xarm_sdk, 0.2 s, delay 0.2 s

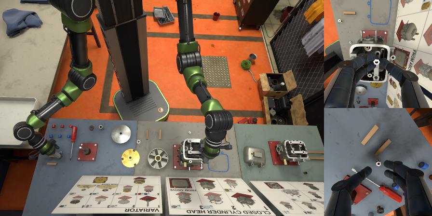R 324 -618 50, 0 0 -100, -94 -33 0, 25, tips 0 -22 145, 12 20 147, -12 20 147. L 710 15 250, 0 0 -100, 83 -55 0, 7, tips 0 12 146, 12 -12 147, -12 -11 147. Base. Camera 740 -253 1080, -34 23 -91, 48 88 4
right.set_servo_cartesian([323.7, -618.0, 50.3, -179.9, 0.1, -70.8])
right.set_gripper_position(170)
right.move_thumb(0.0, -21.8, 145.5)
right.move_index(11.5, 20.5, 146.6)
right.move_middle(-11.5, 20.4, 146.7)
left.set_servo_cartesian([710.3, 14.6, 250.4, -179.7, -0.1, 56.5])
left.set_gripper_position(45)
left.move_thumb(0.0, 12.2, 145.8)
left.move_index(11.5, -12.3, 146.8)
left.move_middle(-11.5, -11.0, 147.2)
base.move(0.0, 0.0, 0.0)

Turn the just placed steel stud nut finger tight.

right.set_servo_cartesian([324.0, -617.8, 50.4, -179.9, 0.0, -70.8])
right.set_gripper_position(177)
right.move_thumb(0.0, -22.0, 146.1)
right.move_index(11.5, 20.8, 146.7)
right.move_middle(-11.5, 20.8, 146.8)
left.set_servo_cartesian([708.5, 13.9, 250.5, -179.6, 0.0, 8.6])
left.set_gripper_position(1)
left.move_thumb(0.0, 5.6, 143.3)
left.move_index(11.5, -7.3, 145.1)
left.move_middle(-11.5, -5.7, 145.5)
base.move(0.0, 0.1, 0.0)
